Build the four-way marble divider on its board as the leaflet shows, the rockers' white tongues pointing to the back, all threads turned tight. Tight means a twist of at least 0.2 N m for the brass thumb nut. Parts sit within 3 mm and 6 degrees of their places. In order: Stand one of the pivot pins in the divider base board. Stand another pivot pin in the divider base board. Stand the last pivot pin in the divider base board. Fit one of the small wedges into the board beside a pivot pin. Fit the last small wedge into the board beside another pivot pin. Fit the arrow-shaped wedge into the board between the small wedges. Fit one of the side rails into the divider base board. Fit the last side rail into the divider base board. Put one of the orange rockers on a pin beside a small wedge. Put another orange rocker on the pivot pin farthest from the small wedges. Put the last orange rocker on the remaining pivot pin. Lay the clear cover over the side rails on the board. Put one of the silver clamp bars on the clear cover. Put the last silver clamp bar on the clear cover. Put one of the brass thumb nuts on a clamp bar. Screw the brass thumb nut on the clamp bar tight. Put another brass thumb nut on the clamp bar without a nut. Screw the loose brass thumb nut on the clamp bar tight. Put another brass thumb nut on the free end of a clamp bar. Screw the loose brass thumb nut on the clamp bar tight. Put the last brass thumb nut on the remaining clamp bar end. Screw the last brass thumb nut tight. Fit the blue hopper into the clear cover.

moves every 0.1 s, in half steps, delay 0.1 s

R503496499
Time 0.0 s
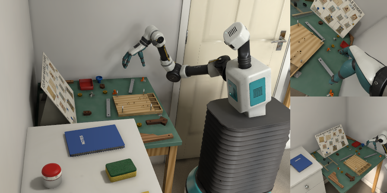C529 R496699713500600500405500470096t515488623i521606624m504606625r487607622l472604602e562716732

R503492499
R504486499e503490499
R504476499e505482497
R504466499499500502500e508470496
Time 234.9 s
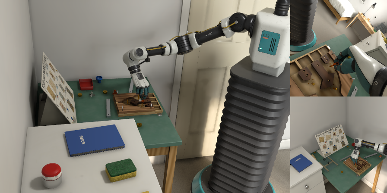C529 R509718652500600500559500420004t515536625i524555626m507554626r490541560l479540555e565658698

hold
hold
R503500499503506497500
R501506498506510494500
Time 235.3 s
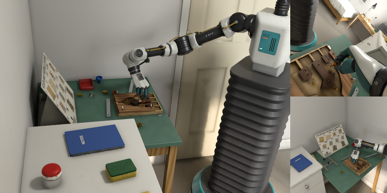C529 R509719652501600500560500420004t515536625i524555626m507554626r490541560l479540555e565658698

R501510496
R503508499
R504504499
hold
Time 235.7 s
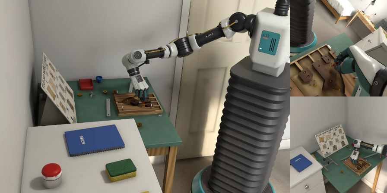C529 R509721652504600503556500417004t515536625i524555626m507554626r490541560l479540555e564659695

hold
R504498501
R503500503
R501500503
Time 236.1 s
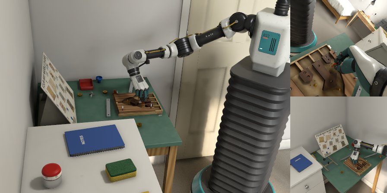C529 R509721652504600503556500417003t515536625i524555626m507554626r490541560l479540555e565660695

R500500500
R501500498
R503500497
R505502497
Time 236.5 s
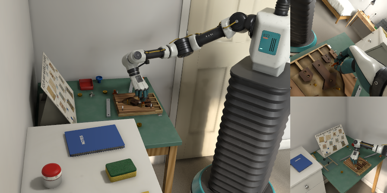C529 R509721652503600503556500417003t515536625i524555626m507554626r490541560l479540555e564660694

R504506499
R504508501
hold
R504506501
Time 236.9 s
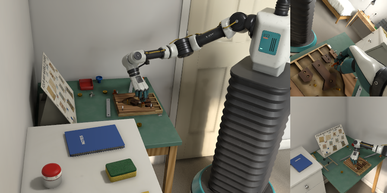C529 R509722652503600503556500417003t515536625i524555626m507554625r490541560l479540555e564660694

hold
hold
hold
R504498501
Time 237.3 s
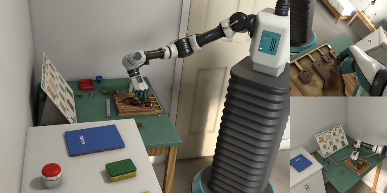C529 R509722652503600503556500417003t515536625i524555626m507554625r490541560l479540555e564660693

R504492501
R504486501
R504480499t501507498m500498500
hold
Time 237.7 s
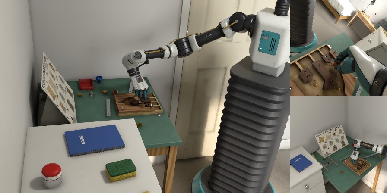C529 R509721652504600503556500417003t515536625i524555626m507554625r490541560l479540555e564660694

R504492501
hold
hold
R503496499
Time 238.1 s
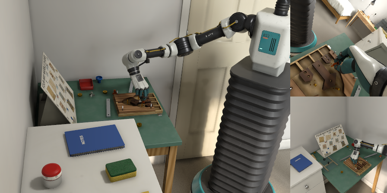C529 R509720652504600503556500417003t515537625i524555626m507555626r490541560l479540555e564659695

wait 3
R504496501494494500500
R503498503485488501500
R503498505480486502500
R503496503480488502500
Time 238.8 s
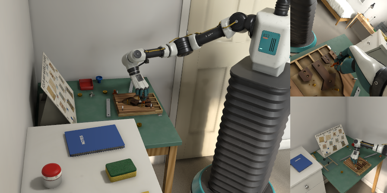C529 R509720652503600499559497420003t515537625i524555626m507555626r490541560l479540555e564659695

R504496501487492500500
hold
hold
hold
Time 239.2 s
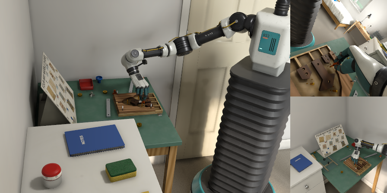C529 R509720652503599490564490424003t515537625i524555626m507555626r490541560l479540555e563658695

R502500501496500499500
R501502503495498496500
R502506501
R504504499
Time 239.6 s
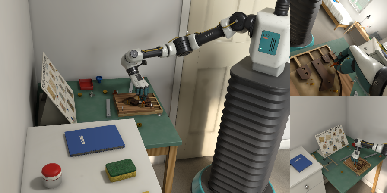C529 R509721652505599488564488424003t515537625i524555626m507555626r490541560l479540555e563658693

R504504499500500500500i499495498m500496498
R504500499
hold
R506496502
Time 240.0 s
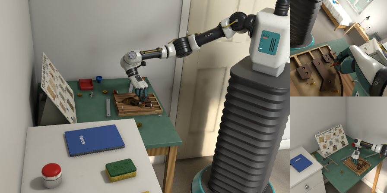C529 R509722652506599487564487425003t515536625i524554626m507555626r490541560l479540555e563658691

hold
R501496503
R500496500
R501498496
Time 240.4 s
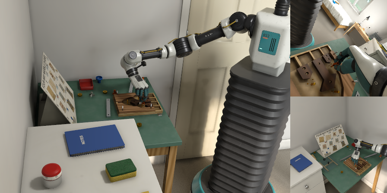C529 R509722652505599487564487425003t515536625i524554626m507554626r490541560l479540555e563658691

R506498496
hold
R506500502
R506504502
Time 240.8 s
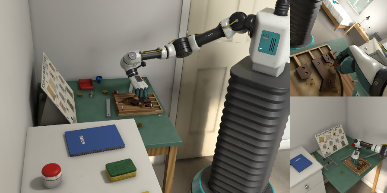C529 R509723652506599487564487425003t515536625i524554626m507554626r490541560l479540555e563659690

hold
hold
hold
R504496501
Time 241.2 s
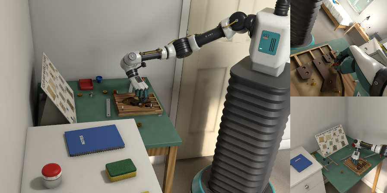C529 R509724652506599487564487425003t515536625i524554626m507554626r490541560l479540555e563659690

hold
R504500501500504500500
R504508499499512502500
R504514499499512502500t502507498i499497499m499497499
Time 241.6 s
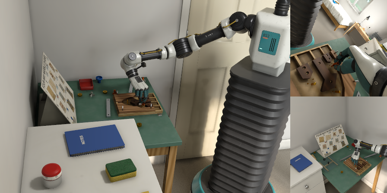C529 R509724652505599487564487424003t515536625i524554626m507554626r490541560l479540555e563659690

R504516499499508502500
R504512499
R504508499
hold
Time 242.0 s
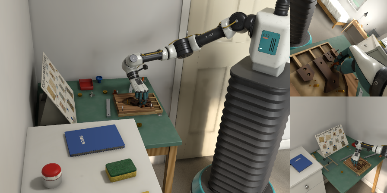C529 R509728652504599487559487420003t515536625i525555626m506554626r490541560l479540555e564660692

hold
R504498499t500505498i499497499m500498499
Rt500502500i500499500m500499500
Rt500499500i500501500m500501500
Rt500497500i500503500m500504500
Rt500495500i500505500m500506500
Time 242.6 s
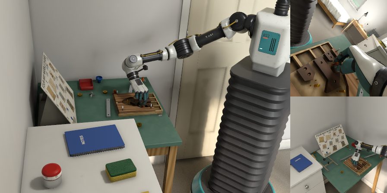C529 R509728652504599486559487421005t515535625i525555626m506554626r490541560l479540555e564660691

Rt500493499i500509499m500510499r500500502l500500502
Rt500496499i499506499m500506499
Rt500499500m500503500r500500503
Rt500501500i499500500l500500502
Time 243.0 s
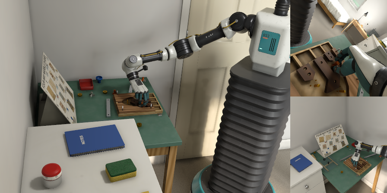C529 R509729652504599486559487421019t515529624i524563625m506563625r490541562l478540556e564660691

Rr500500502
R504494501r500500502
hold
R503492499r500499501l500499501
R503486499r500499501
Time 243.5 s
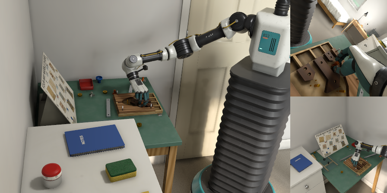C529 R509728652504599486559487421018t515530624i523563625m506564626r490541565l478540558e564660691

R504478499
R506476502l501500501
R504474501
R503472499
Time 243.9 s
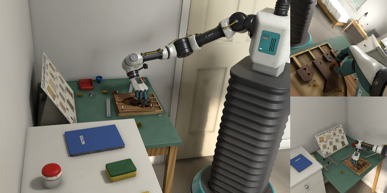C529 R509726652504599487559487421018t515530624i523563625m506564626r490540566l478539559e564659694

R503470499
R504478499
hold
hold
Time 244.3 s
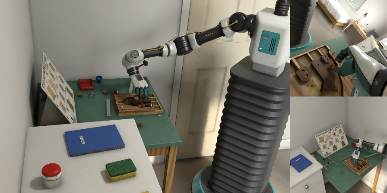C529 R509721652504599487559487421018t515530624i523563625m506564626r490540566l479539560e564658697

hold
R499476496502514501500t500495500i500505500m500505500
R497458491502530501500
R494458479504552501500
R491474463504570499500t500499500
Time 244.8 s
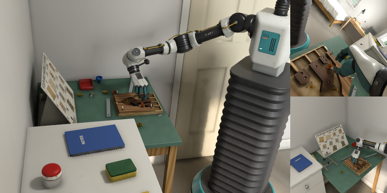C529 R508718651502599487552488415025t515527624i523567625m506567626r490540566l479539560e565655702

R489488456504578499500
R485494457504580499500
R485496462504574499500
R486496464503570499500
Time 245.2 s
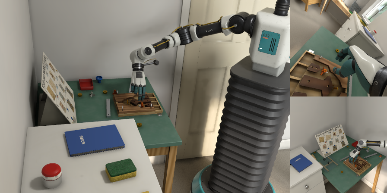C529 R505715644498600492505492400028t515526624i523568625m506568626r490540566l479539560e567648714

R488496465503568499500
R488496467503568499500
R489496469503570499500
R488498471503574499500
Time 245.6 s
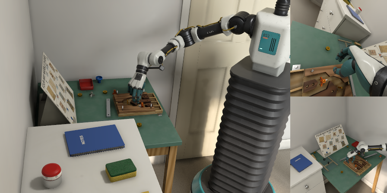C529 R502715638497600496459495409028t515526624i523568625m506568626r490540566l479539560e571654715

R490498474503580497500
R493498483503582497500
R499496491503578497500
R501498498503568497500
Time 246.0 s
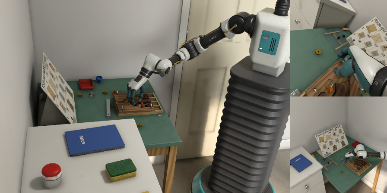C529 R500714633498600499419498442028t515526624i523568625m506568626r490540566l479539560e578670705

R501498498501556496500
R500498500503534499500
hold
hold
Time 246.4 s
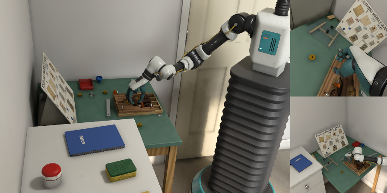C529 R500714633500600499403500476028t515526624i523568625m506568626r490540566l479539560e582678695

R502498501500500500500
hold
hold
R503496499 B502499496
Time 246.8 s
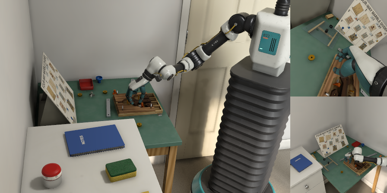C529 R500715633500600500403500477028t515526624i523568625m506568626r490540566l479539560e582678694

B509496485
B519491470
B528486454
B536481441
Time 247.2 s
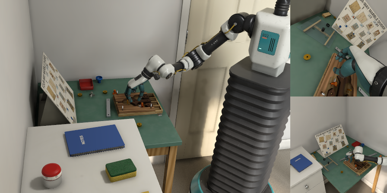C529 R497714639500600500402500481028t515526624i523568625m506568626r490540566l479539560e581678696

B541478432
B544477428
B543477428
R504494499 B541478431
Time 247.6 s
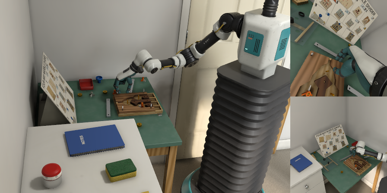C529 R480715663500600500400500500028t515526624i523568625m506568626r490540566l479539560e574678704

B537480437
B530484449
B522489464
B512495481
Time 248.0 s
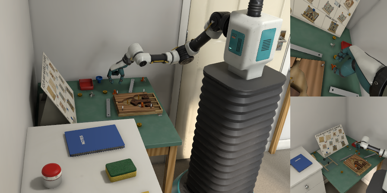C529 R470715690500600500402501518028t515526624i523568625m506568626r490540566l479539560e570678714

hold
hold
hold
hold
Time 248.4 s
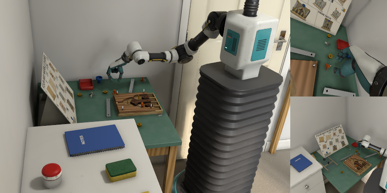C529 R469714695500600500402500521028t515526624i523568625m506568626r490540566l479539560e570678716

hold
hold
hold
hold
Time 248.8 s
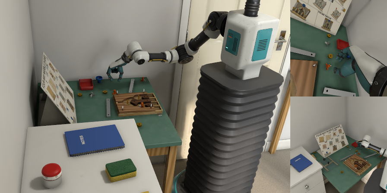C529 R469715695500600500402500521028t515526624i523568625m506568626r490540566l479539560e569678715

hold
hold
R501500498
R501514496
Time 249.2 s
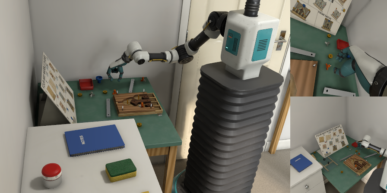C529 R469714695500600500402500521028t515526624i523568625m506568626r490540566l479539560e569678715

R502530494
R502536492
R500530494
R499516496
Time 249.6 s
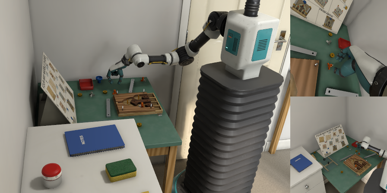C529 R469720694500600500402500521028t515526624i523568625m506568626r490540566l479539560e570680712

hold
hold
hold
R504520499
R504544499
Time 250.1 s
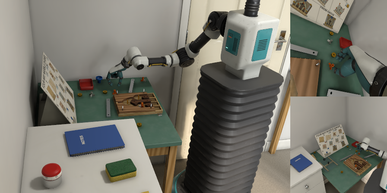C529 R469722694500600500402500521028t515526624i523568625m506568626r490540566l479539560e570681711

R504552499
R501538498
R501520498
hold
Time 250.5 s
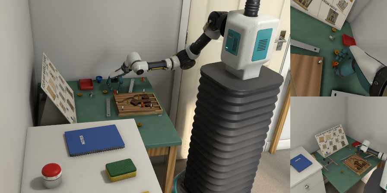C529 R469731694500600500402500521028t515526624i523568625m506568626r490540566l479539560e572683708

hold
hold
Rt500505500i500496500m500494500
hold
Rt500505500i500496500m500494499
